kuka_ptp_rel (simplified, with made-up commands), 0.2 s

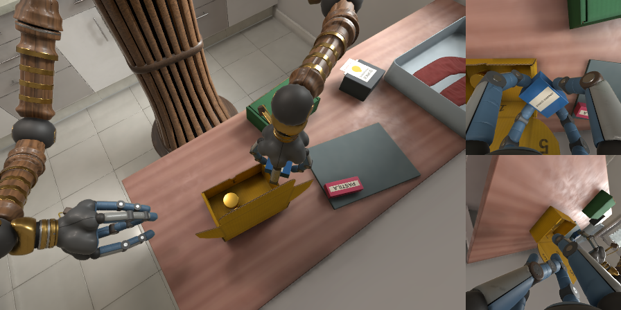R joints 54 46 -50 90 86 -99 -62, 718 -276 955, 9 74 -67, 8 67 74, 0, tips 0 29 159, 32 5 190, -1 36 190, -32 4 189. L joints 36 75 -86 94 75 -96 13, 716 140 905, -1 0 -100, -73 69 1, 54, tips 0 37 177, 44 0 178, 0 -36 176, -46 0 179. Torso joints 303. Base. Camera 960 -72 1575, -45 14 -89, 43 90 -8

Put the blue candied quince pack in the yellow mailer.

L: PTP_REL {A1 -4.84, A2 -0.36, A3 0.91, A4 -2.30, A5 -0.55, A6 -0.26, A7 2.33}
L: GRIP(53.4)
